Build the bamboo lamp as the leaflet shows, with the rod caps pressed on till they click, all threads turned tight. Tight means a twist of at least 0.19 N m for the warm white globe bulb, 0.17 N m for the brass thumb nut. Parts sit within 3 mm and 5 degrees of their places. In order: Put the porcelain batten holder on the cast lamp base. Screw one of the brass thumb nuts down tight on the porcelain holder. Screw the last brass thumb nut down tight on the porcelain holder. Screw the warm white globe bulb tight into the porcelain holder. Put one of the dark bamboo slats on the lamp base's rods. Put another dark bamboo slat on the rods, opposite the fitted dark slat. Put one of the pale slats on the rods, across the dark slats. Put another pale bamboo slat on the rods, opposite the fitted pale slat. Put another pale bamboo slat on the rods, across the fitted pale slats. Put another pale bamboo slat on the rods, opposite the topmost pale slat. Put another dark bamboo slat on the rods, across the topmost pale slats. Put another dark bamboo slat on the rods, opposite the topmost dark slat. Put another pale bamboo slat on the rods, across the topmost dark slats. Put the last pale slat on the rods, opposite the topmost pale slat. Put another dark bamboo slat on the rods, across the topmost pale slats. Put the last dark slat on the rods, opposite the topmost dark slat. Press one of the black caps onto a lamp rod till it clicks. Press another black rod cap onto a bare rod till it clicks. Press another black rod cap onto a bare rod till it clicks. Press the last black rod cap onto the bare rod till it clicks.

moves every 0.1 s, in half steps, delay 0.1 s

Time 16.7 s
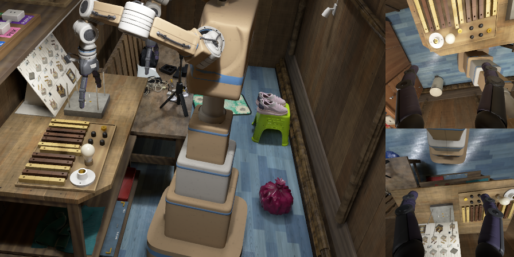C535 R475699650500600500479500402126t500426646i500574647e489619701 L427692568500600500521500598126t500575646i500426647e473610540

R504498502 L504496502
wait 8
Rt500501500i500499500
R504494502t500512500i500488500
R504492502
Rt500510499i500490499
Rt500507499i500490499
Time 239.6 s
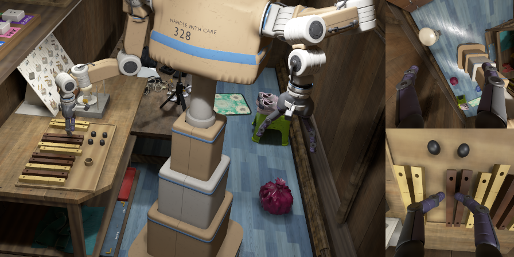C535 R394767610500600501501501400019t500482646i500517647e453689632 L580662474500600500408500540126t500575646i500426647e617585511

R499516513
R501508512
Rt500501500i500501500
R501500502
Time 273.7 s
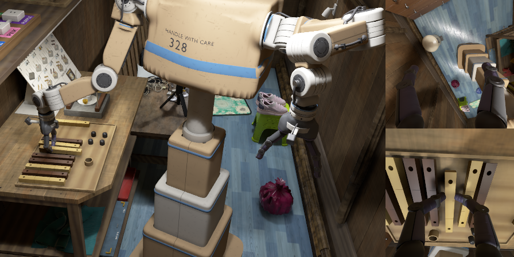C535 R379767584500600500504500600013t500485645i500515646e438683585 L577662449500600500409500541126t500575646i500426647e614585486

R501464502
R501478502
hold
hold
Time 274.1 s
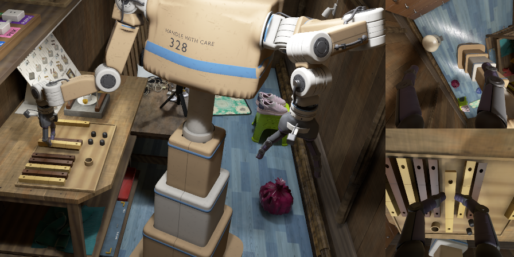C535 R379760584500600500504500600013t500485645i500515646e440684587 L577662449500600500409500540126t500575646i500426647e614585486

hold
hold
R502490520
R503480542
R505466570
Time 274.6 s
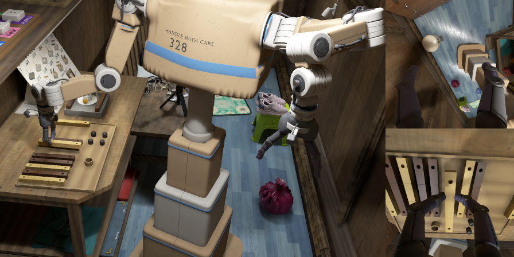C535 R379759587500600500503500600013t500485645i500515646e440685590 L577662449500600500409500541126t500575646i500426647e614585486

R508458590
R510454603499502498500
R510452608
R509450609500502497500
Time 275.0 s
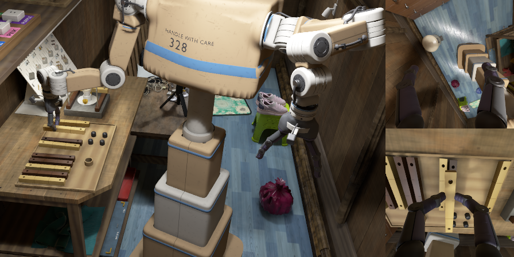C535 R381752603500600500504500600013t500485645i500515646e442687601 L577662449500600500409500540126t500575646i500426647e614585486

R510452608
R509452609
R510450611500502497500
R509450606
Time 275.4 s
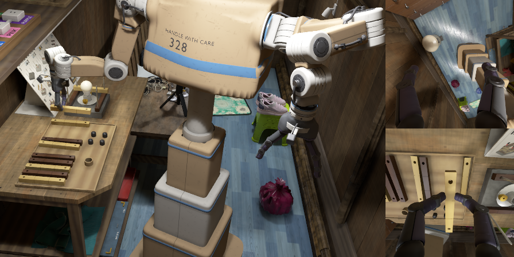C535 R383742626501600500505500600013t500485645i500515646e443686617 L577662449500600500409500541126t500575646i500426647e614585486

R510452603
R509460589
R506468571502502499500
R505478548
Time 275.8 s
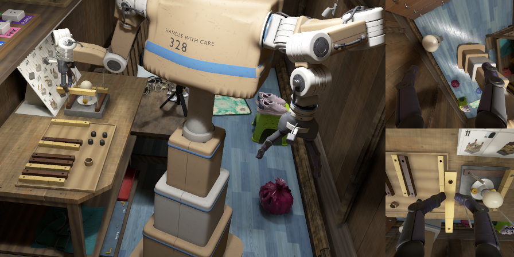C535 R384732647501600500506500600013t500485645i500515646e442683627 L577662449500600500409500541126t500575646i500426647e614585486

R503484532
R504490519
R504492512
hold
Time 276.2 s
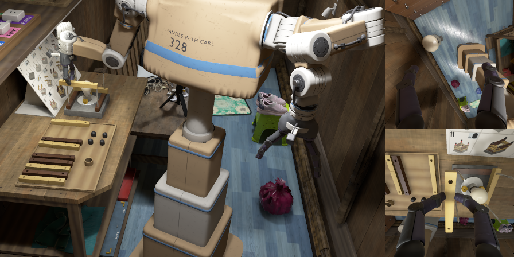C535 R385729654502600500507500600013t500485645i500515646e441681631 L577662449500600500409500541126t500575646i500426647e614585486

hold
R501498502
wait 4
R503498508
R505498521
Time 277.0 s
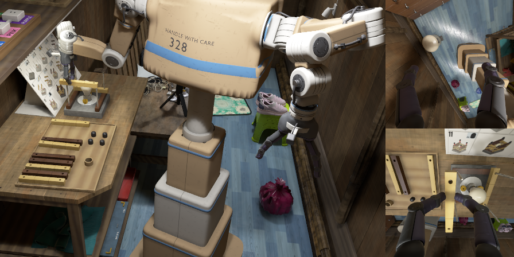C535 R385729655502600500507499600013t500485645i500515646e441681631 L577662449500600500409500541126t500575646i500426647e614585486

R505500531499500498500
R506504533
R504508527
R503512515
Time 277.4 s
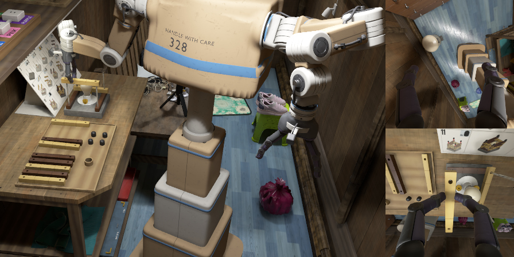C535 R386730661503600500507500600013t500485645i500515646e439681631 L577662449500600500409500541126t500575646i500426647e614585486

R503514505
R503514500
R503510500
hold
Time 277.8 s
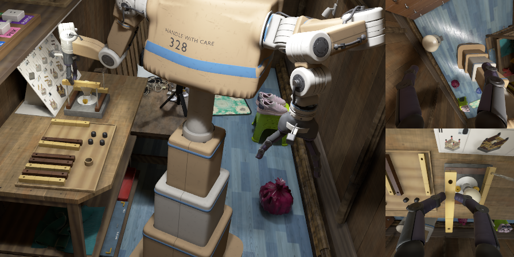C535 R386733661503600500507500600013t500485645i500515646e438681630 L577662449500600500409500541126t500575646i500426647e614585486

hold
hold
R501508502
R501528502
R501554502
